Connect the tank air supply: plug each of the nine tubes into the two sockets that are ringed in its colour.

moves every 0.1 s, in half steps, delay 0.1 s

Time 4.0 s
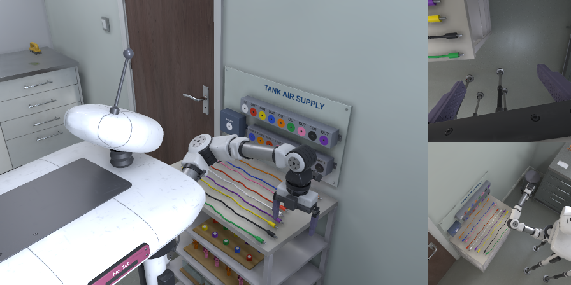C528 R560696478499600500578500437110e493661534

hold
B501502499
B502506498
B505512495
B507519492
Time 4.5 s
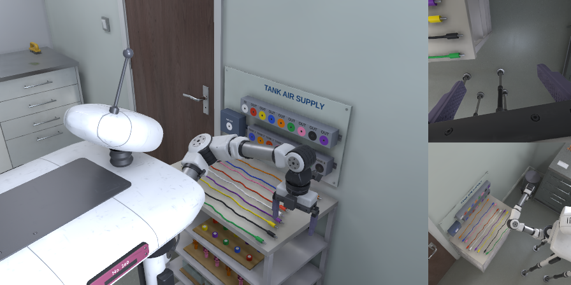C528 R559696479499600500578500437110e492661535

B510525490
B512530488
B514534486
B515537485
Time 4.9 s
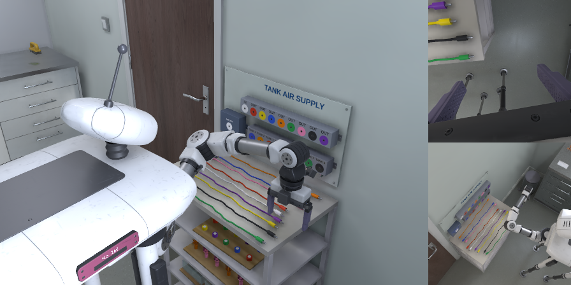C528 R555696485499600500576500435110e491661541

B516539484
B517541483
B517542482
B517542483
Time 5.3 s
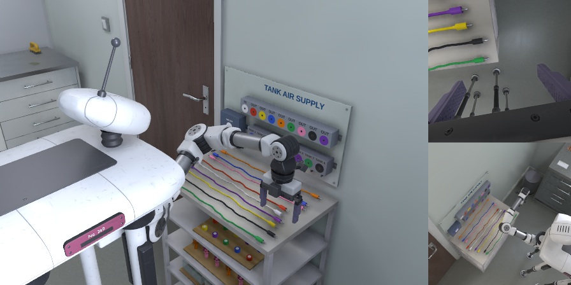C528 R550696494499600500572500431110e488661553

B517541484
B516538485
B514535485
B512531487
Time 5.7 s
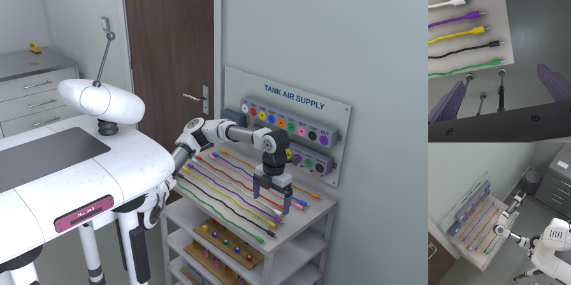C528 R545696505499600500569500427110e486661569

B511526489
B509521491
B506515494
B503509496
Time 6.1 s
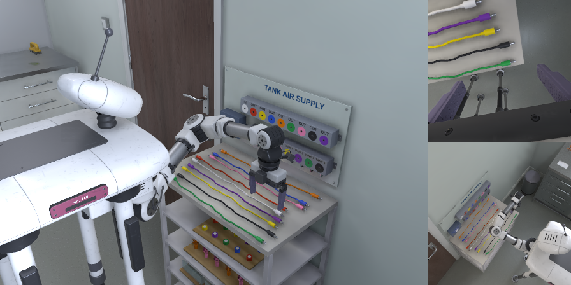C528 R542696511499600500567500425110e485661576

hold
hold
hold
hold
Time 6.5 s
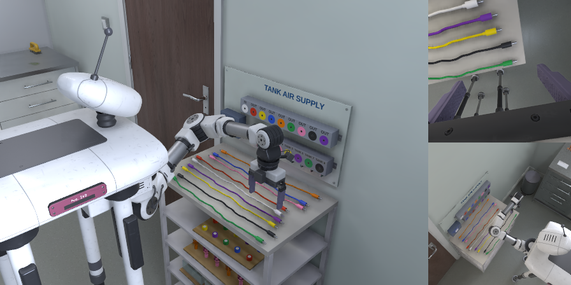C528 R542696511499600500566500425110e485661577

hold
R500498500
R500492500e500492500
R500480500e500480500
R500468500e500466500
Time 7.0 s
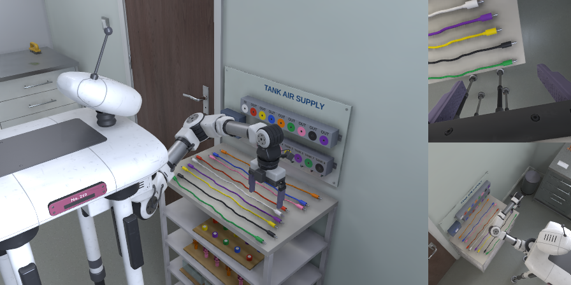C528 R542695511499600500566500425110e485661577

R500456500e500458500
R500448500e501452498
R500446500e501450498
R500448500e501452498
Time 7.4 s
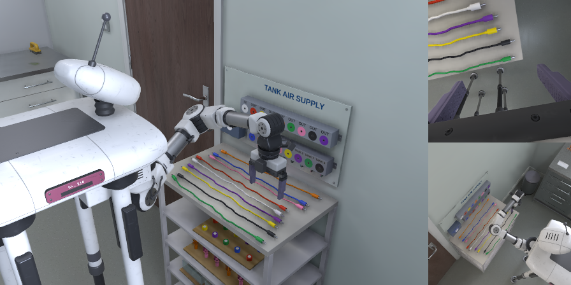C528 R542685511499600500566500425110e485652576

R500454500e500454500
R500458500e500456500
R500458500e500456500
R500458500e500458500
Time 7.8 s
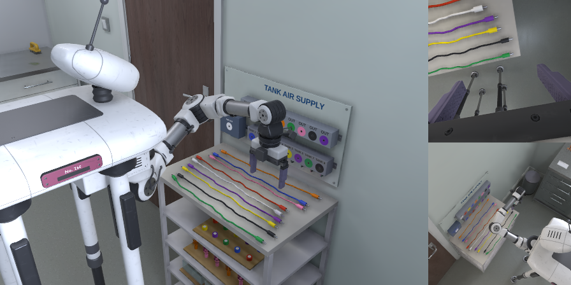C528 R542674511499600500566500425110e485640576

R500458500e500458500
R500460500e500458500
R500458500e500458500
R500460500e500458500
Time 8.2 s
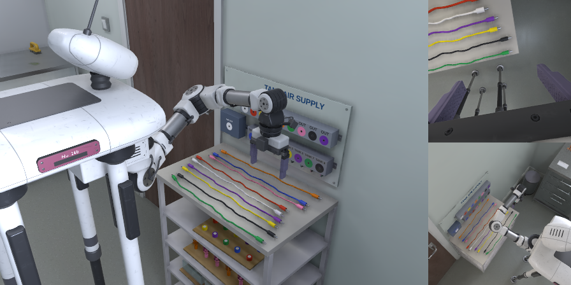C528 R542665511499600500566500425110e485631576

R500458500e500458500
R500458500e500458500
R500464500e499462502
R500476500e500470504
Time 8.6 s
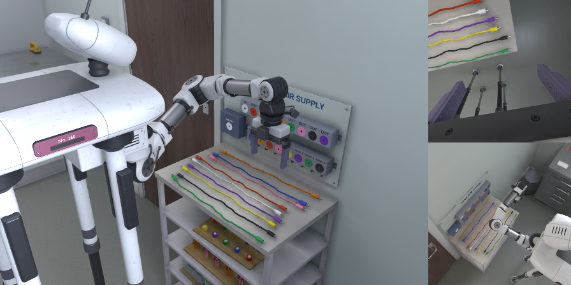C528 R542657511499600500566500425110e485624576

hold
R500498500
hold
hold
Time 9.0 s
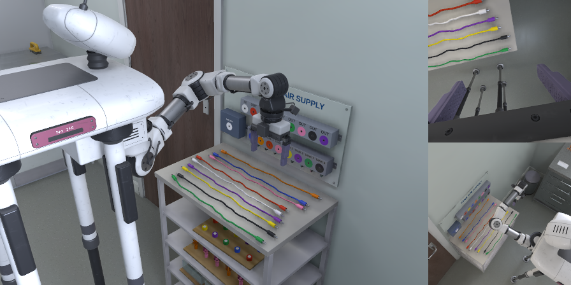C528 R542656511499600500566500425110e486620577

hold
hold
R499500497
R498502492495498501500
R494504482489496503500e495502504
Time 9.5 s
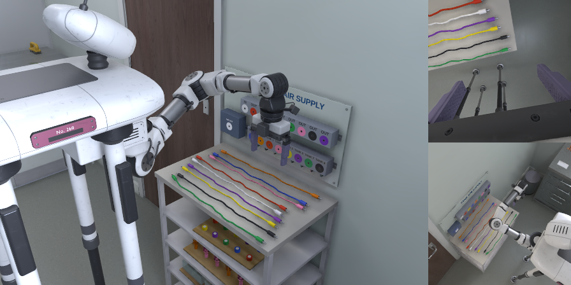C528 R542655510499600499567499426110e486621577

R491504472482494503500e491502507
R487504460476492504500e490504508
R483502450471488506500e489506510
R480498441464484509500e488510512
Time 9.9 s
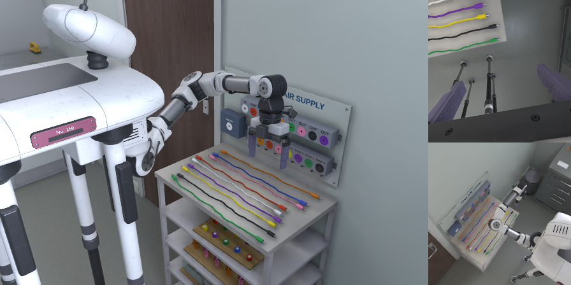C528 R540656503497599485570491430110e484621578

R477492433458480512500e486510512
R475484424453478516500e485512514
R475472422448474520500e482512515
R476458420444468527500e481516516
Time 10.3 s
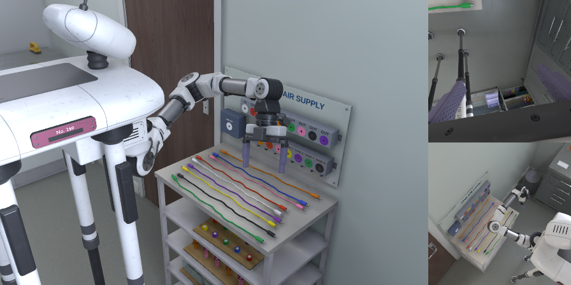C528 R535654489492589455581479446110e482623580

R480444420441464532500e481518516
R487428425437460539500e477520519
R495416434434456544500e474522520
R508406449433452553500e471522520
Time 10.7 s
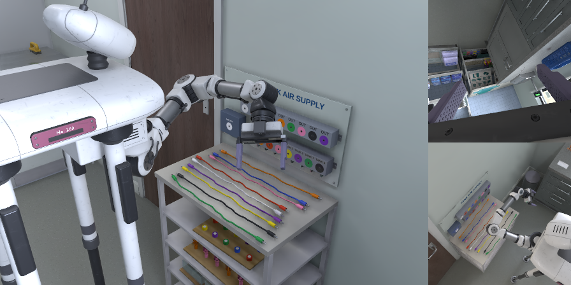C528 R532639471492554416598489484110e476627585

R523398465432450559500e471524520
R539398486430448565500e470524519
R553404509430448570500e467526520
R569418530431448575500e468524518
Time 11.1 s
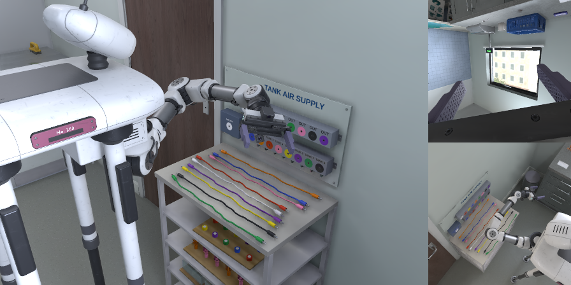C528 R539618467513509401592536516110e469631588

R581436551433448581500e468526518
R586462570432448585500e466528517
R587490585434448586500
R582522596437448588500
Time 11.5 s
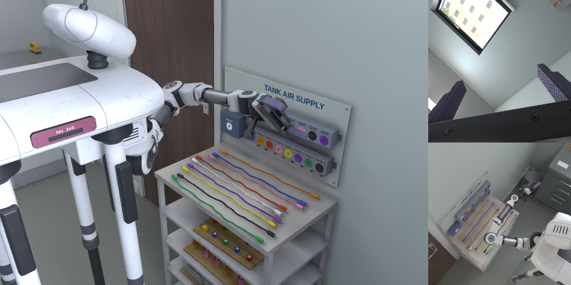C528 R554609478548485413553583514110e464634591

R570550601440450588500
R554576600443452587500e465526512
R537598594446452586500
R516618586451454585500e469522509
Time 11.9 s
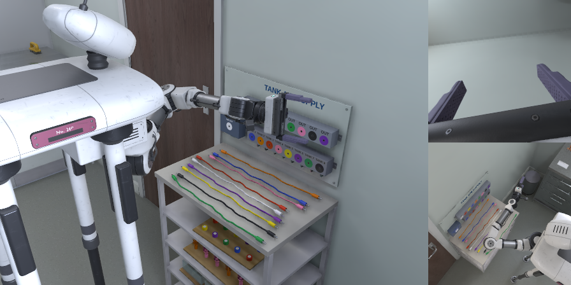C528 R568624501584500446484596476110e455641594

R494626580456456581500e468518506
R480630572461458580500e475522506
R475634562471462576500e487530506
R473634552478470571500e501538503
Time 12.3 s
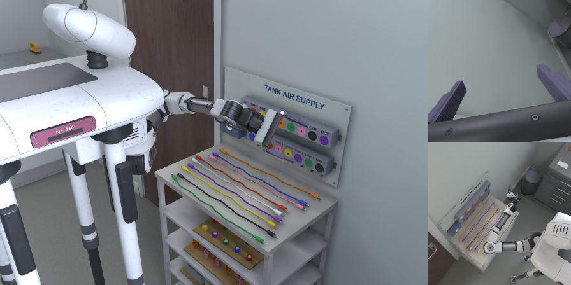C528 R565652517586539468450563441110e450646596

R475630538484480565500e513546501
R471620525488490563500e520544498
R464610513491496558500e521546496
R458592503491500550500e520542494
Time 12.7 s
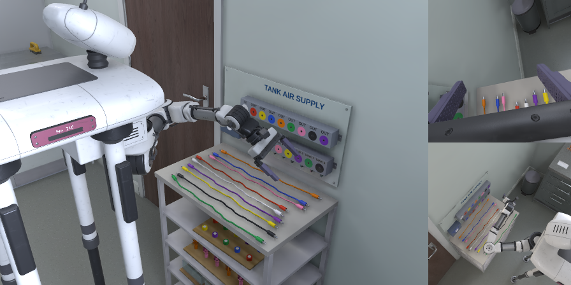C528 R559677522564571469434530431110e453657595

R456578495492502544500e518538494
R460560492493504538500e515528495
R465546493493506531500e513520494
R472532492495506523500e509516496
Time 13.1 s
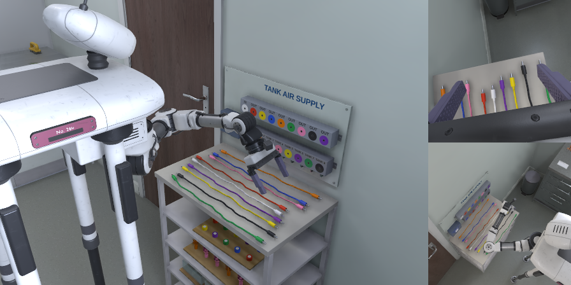C528 R551690521543583464427508432110e455662595

R481520496498504515500e509512496
R490510497
hold
R500500500500500500500
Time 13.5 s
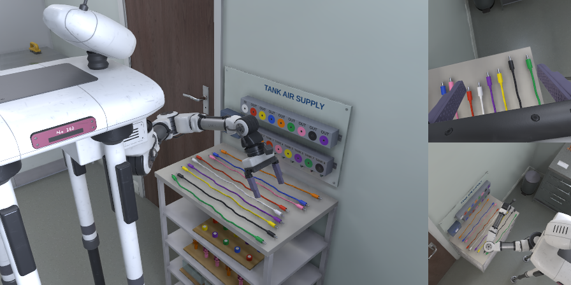C528 R547694520534586462425500433110e456665594

hold
hold
R512512512500500500460
R526526523500500500460
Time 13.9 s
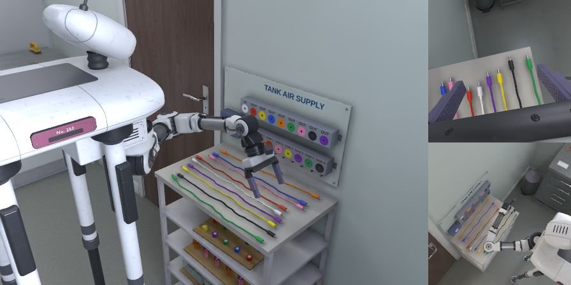C528 R548695521534586462425500433110e456666594

R539542535500500500460
R550552544500500500460
R558560551500500500460e517524491
R562564556500500500460e523524488
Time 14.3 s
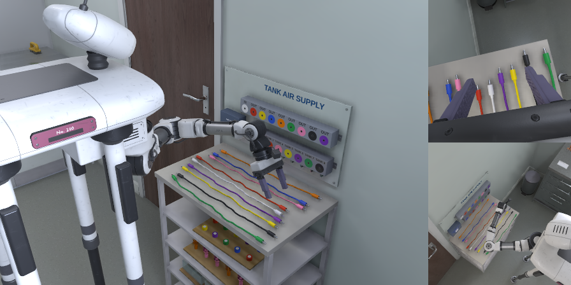C528 R558705530534586461425500434064e459671592

R563562559500498500460e526522488
R564556557500498500472e529518487
R560546555
R556536550
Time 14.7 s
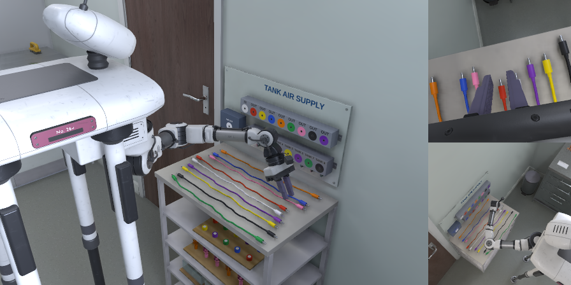C528 R572717542534586461426499433022e465676589

R549526546503500499500
R545520541
R538512534
R533508527e523492493
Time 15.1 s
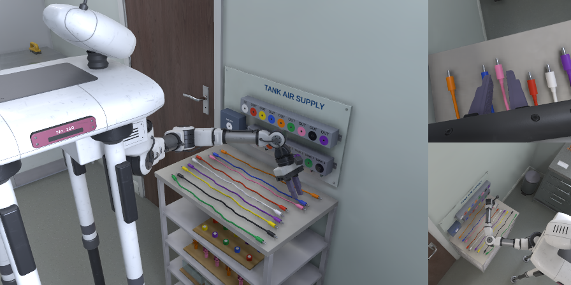C528 R581722551534586462425500434022e472677586

R526504523
R517504518
R509502508
R503500502
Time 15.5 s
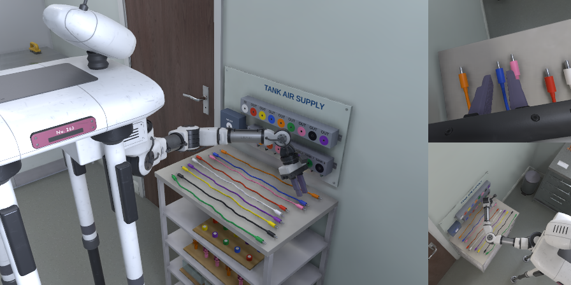C528 R585723554534586462425500433022e475676585

hold
hold
hold
R501514498500500500497
R503526495
